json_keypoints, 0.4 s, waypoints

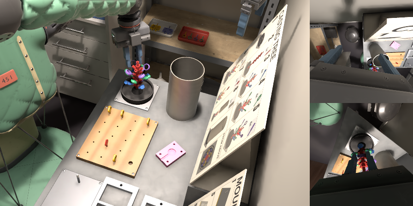R 437 250 124, 21 -12 -97, 48 88 -1, 28. L 721 416 321, 0 0 -100, 0 -100 0, 110. Camera 950 -413 899, -35 55 -76, 81 58 5
{"right": {"points": [411.0, 265.2, 239.9, 425.2, 229.4, 123.7, 448.2, 271.0, 123.5]}, "left": {"points": [721.7, 415.9, 441.4, 721.4, 350.6, 321.6, 721.4, 480.6, 321.2]}}

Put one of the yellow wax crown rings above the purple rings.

{"right": {"points": [408.9, 265.4, 248.9, 423.3, 229.8, 132.8, 446.3, 271.4, 132.6]}, "left": {"points": [721.5, 415.8, 441.4, 721.4, 350.6, 321.5, 721.4, 480.6, 321.3]}}
